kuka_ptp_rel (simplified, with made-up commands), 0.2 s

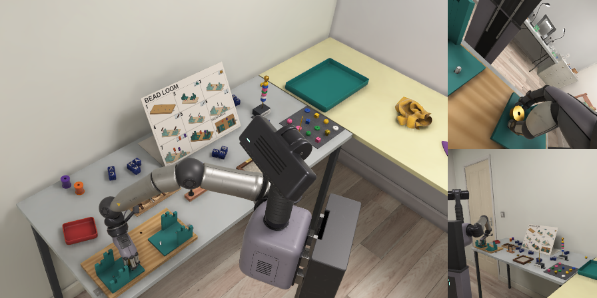R joints 110 -17 10 59 -152 75 43, 471 67 839, 0 0 -100, -81 59 0, 22, tips 13 21 104, 20 56 106, 5 56 105, -8 34 55. Torso joints 741. Base. Camera -48 847 2210, 22 -70 -68, -93 -35 7

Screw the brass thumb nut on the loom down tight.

PTP_REL {A1 5.75, A2 3.23, A3 1.55, A4 13.39, A5 10.72, A6 -16.03, A7 7.18}
GRIP(6.5)
SET_thumb({thumb_x 0.1, thumb_y 1.3, thumb_z -1.0})
SET_index({index_x -0.4, index_y -1.6, index_z -0.8})
SET_middle({middle_x 0.1, middle_y -1.4, middle_z -0.8})
SET_ring({ring_x 0.0, ring_y 0.0, ring_z -1.3})
